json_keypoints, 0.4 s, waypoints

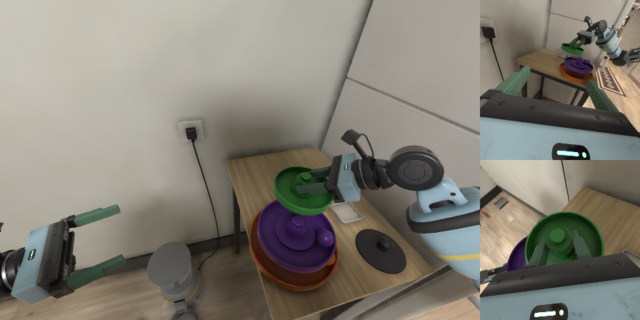R 555 -115 153, 30 74 -60, 93 -37 1, 43. L 366 273 161, 60 -80 -7, -80 -60 0, 110. Base. Camera 213 10 498, 76 9 -64, 12 -99 0
{"right": {"points": [519.2, -203.6, 225.0, 525.9, -103.1, 152.6, 584.2, -126.1, 153.2]}, "left": {"points": [294.3, 368.4, 169.5, 314.3, 233.7, 160.6, 418.2, 311.9, 161.2]}, "base": [0.0, 0.0, 0.000]}

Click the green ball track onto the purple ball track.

{"right": {"points": [458.7, -194.4, 230.9, 453.2, -95.0, 158.8, 505.4, -106.3, 159.1]}, "left": {"points": [293.4, 368.3, 169.4, 313.5, 233.6, 160.9, 417.3, 311.9, 161.1]}, "base": [0.0, -0.1, 0.000]}
